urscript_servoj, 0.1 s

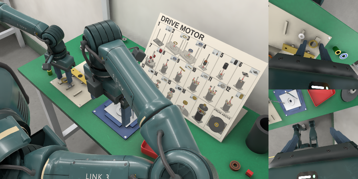R joints 124 57 -91 131 -58 98 -104, 293 -196 1072, 0 0 -100, 0 -100 0, 110. L joints 88 56 -106 119 -100 75 -99, 383 221 823, 0 -1 -100, -28 96 -1, 43. Torso joints 349. Base. Camera 39 -546 1587, 48 49 -73, 72 -70 0
servoj([2.1573, 0.9972, -1.5873, 2.2826, -1.0147, 1.7163, -1.8168]) # right
rq_move(0) # right
servoj([1.5391, 0.9713, -1.8566, 2.0714, -1.7401, 1.3005, -1.7312]) # left
rq_move(155) # left
set_torso([0.349])
set_base([0.000, 0.000, 0.0000])

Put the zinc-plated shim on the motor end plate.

rq_move(164) # left
set_base([0.000, 0.000, 0.0001])
